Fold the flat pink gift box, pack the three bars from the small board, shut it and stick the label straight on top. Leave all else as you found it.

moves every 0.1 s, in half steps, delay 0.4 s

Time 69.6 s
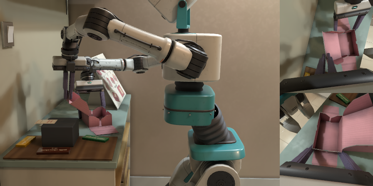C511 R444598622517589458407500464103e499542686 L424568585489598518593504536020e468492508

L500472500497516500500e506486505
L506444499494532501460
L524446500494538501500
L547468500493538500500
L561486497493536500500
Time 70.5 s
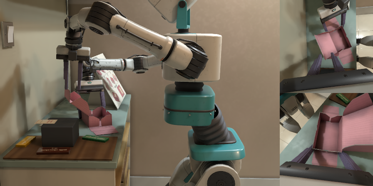C511 R444598622517589458407500464103e499542686 L431557585492598516599507507034e470488508

R503504492 L570504499494536498500e507488497
R503504492 L570508496493538500500
R504504491 L569512491493538500500
R504504491 L561518480494536498500
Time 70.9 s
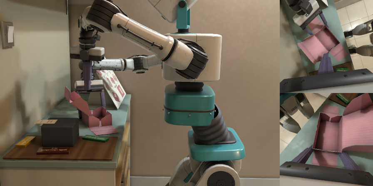C511 R444598621516589458407500464103e499542686 L447558585496599513597506479000e471486505

R504504491 L555526468494536498500
R503504492 L544534460494538498500
R503504492 L532540452494538498500
L523542448494536498500
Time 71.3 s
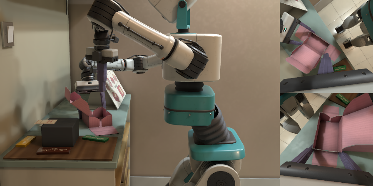C511 R445598620516589458407500464103e499542686 L460559584498600509589505455000e472484504

L520542445493536500500
L517544446493536500500e502516467
L517544446493538500500
L515546449493538500500
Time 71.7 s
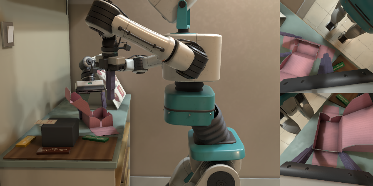C511 R445598619516589458407500464103e499543686 L470566575501600505573502432000e472487498

L514554453494534498500
L510574470497520500500
L505588484
L502560494
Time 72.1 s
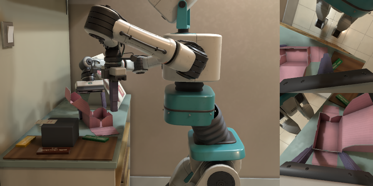C511 R446598618516589458407500464103e499543686 L475577562501600499548498412000e472492490

hold
hold
hold
L500500500
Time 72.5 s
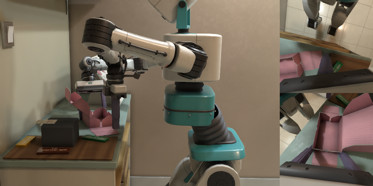C511 R446598618516589458407500464103e499543686 L477593556501600497536497407000e470500487

hold
L500502500
L498516503e496502509
L496530505
L498528503
L499520502
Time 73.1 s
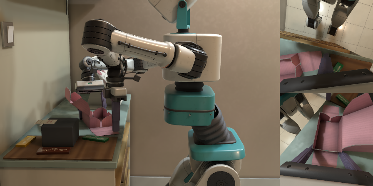C511 R446598618516589458407500464103e499543686 L477594556501600497536497407000e470501488

L499510502
L498504503
L496504509
L494504515
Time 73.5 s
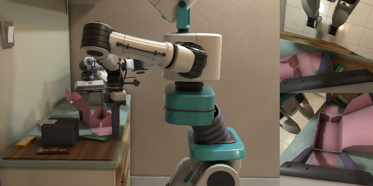C511 R446598618516589458407500464103e499542686 L476598557501600497537497407000e468503489

L493504520
L491504519506500502500
L493504513512500504500
L496504509517500507500
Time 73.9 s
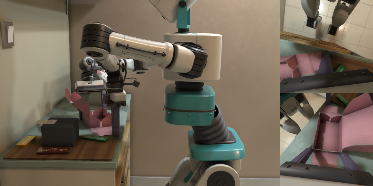C511 R446598618516589458407500464103e499542686 L476599557501600496537496407000e468504490

L495502511521500508500
L495502511520500507500
L493498513514500505500
L493494513
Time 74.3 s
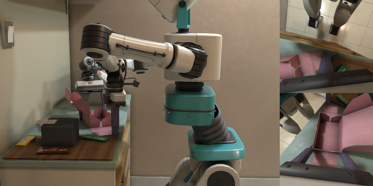C511 R446598619516589458407500464103e499542686 L476599559500600500536500407000e468504490

L495488511502500501500
L495482511500500500500
L493476513498500499500
L492474514
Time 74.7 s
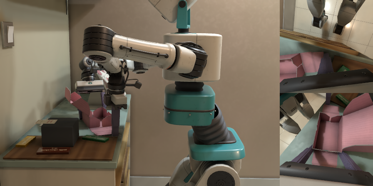C511 R445598619516589458407500464103e499542686 L475599560496599510536511407000e470506483

L491476519
L490482520
L489490522509500504500e503492500
L490496525517500507500
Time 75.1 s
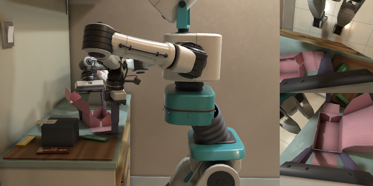C511 R445598619516589458407500464103e499542686 L475595561497600508536508407000e470504484

L487504528521500508500
L490512525521500508500
L493514517519500509500
L495516514515500506500
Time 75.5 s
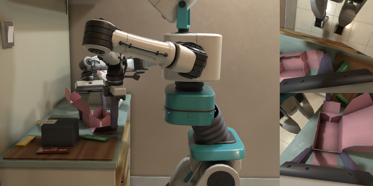C511 R445598619516590458407500464103e499542686 L474591563496599510537511408000e470501486

L496514512
L495508511500500500500
L492492511488500496500
L492472514477500491500
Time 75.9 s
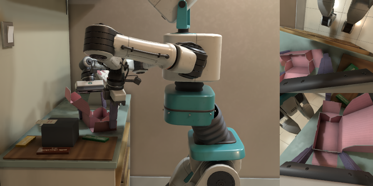C511 R445598619516589458407500464103e499543686 L472594568490596525535527410000e471505481

L491464523477500491500
L488464531480500493500
L487468535485500494500
L485474538486500495500
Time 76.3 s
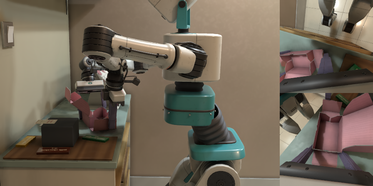C511 R445598619516589458407500464103e499543686 L471594570492597521536523409000e470506484

L485482541490502497500
L485490541492500497500
L485498538494500498500e497498552
L488502533496500499500e499498546
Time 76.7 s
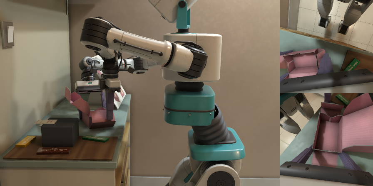C511 R445598619516589458407500464103e499542686 L468586577498600507537507407000e467500498

L493502520
hold
hold
hold
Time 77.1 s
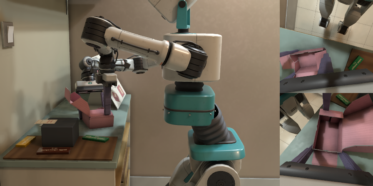C511 R445598619516589458407500464103e499542686 L465584585500600500536501407000e466499511

hold
hold
hold
L491506519
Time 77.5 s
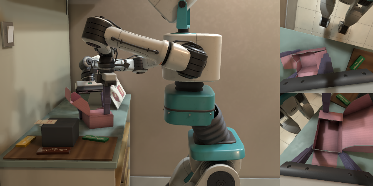C511 R445598619516589458407500463103e499542686 L465584587499600500537500407000e466499514

L485510534
L486514537
L488518531
L490524520
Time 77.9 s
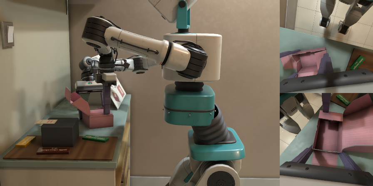C511 R445598619516589458407500463103e499542686 L465584587499600500537500407000e466499514

L495524511500500500500
L498524503
L501526496
L503522490
